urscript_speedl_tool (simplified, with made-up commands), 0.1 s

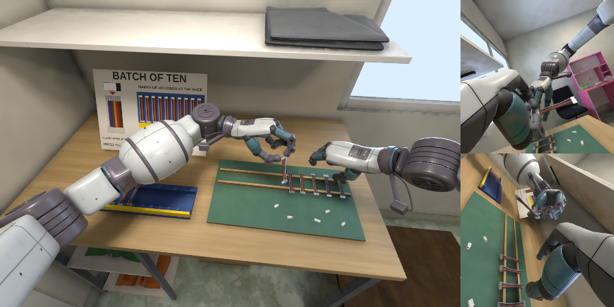R 280 500 426, -4 90 43, -81 -28 51, 35, tips 21 18 153, 22 94 155, 8 55 93. L 155 458 431, 69 64 -34, -66 75 5, 2, tips 24 -42 134, 27 -74 135, 9 -55 79. Base. Head 0 46. Camera 630, 0 72 70, 100 0 0

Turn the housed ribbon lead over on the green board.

right: speedl(in_tool([0.026, 0.028, -0.041, -0.22, 0.15, -0.02]), a=5)
right: rq_move(198)
right: set_thumb([0.006, -0.017, 0.000])
right: set_index([0.005, -0.015, 0.000])
right: set_middle([0.000, 0.000, 0.000])
left: speedl(in_tool([0.000, 0.000, 0.000, 0.02, -0.01, 0.01]), a=5)
left: rq_move(255)
left: set_thumb([0.000, 0.000, 0.000])
left: set_index([0.000, 0.000, 0.000])
left: set_middle([0.000, 0.000, 0.000])
set_base([0.000, 0.000, 0.00])
set_head([0.00, 0.00])
